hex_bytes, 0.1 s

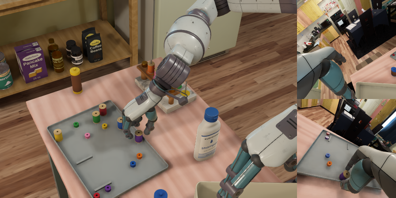R -18 962 870, -1 100 1, -95 0 -31, 21, tips 21 29 153, 22 87 155, 9 54 93. L 204 555 395, 0 100 0, 88 0 47, 119, tips 22 14 152, 30 -130 154, 6 -130 154. Base. Camera 1886, 1 68 73, 100 -2 0

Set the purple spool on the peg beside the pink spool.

800800800800800800EA08008318008077F4800800800800800800800800800800000800800800800800800800800800800800800
